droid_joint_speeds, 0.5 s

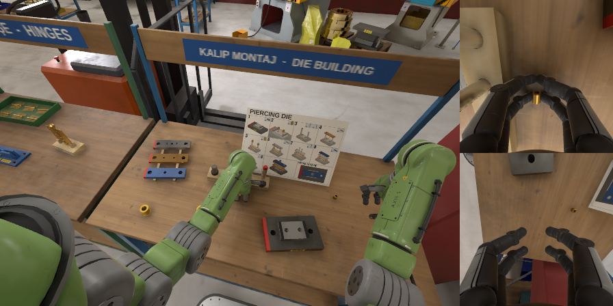R joints 18 -7 72 52 114 149 84, 500 -360 206, 2 -9 -100, 97 25 0, 30, tips 18 -23 147, 18 23 146, -18 23 146, -18 -23 146. L joints -14 8 27 60 36 -108 51, 547 72 17, 8 -5 -100, -100 -3 -8, 0, tips 18 6 146, 18 -7 146, -18 -13 147, -18 15 147. Torso joints 836. Base. Camera 108 18 819, 62 16 -76, 25 -97 0

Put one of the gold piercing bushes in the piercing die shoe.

[0.00, -0.01, 0.01, 0.00, 0.00, 0.00, 0.00, 0.76, 0.000, 0.000, 0.000, 0.000, 0.000, 0.000, 0.000, 0.000, 0.000, 0.000, 0.000, 0.000, 0.29, -0.31, 0.20, 0.24, 0.56, 0.07, 0.19, 1.00, 0.000, 0.000, 0.000, 0.000, 0.000, 0.000, 0.000, 0.000, 0.000, 0.000, 0.000, 0.000, 0.000, 0.000, 0.000, 0.000]
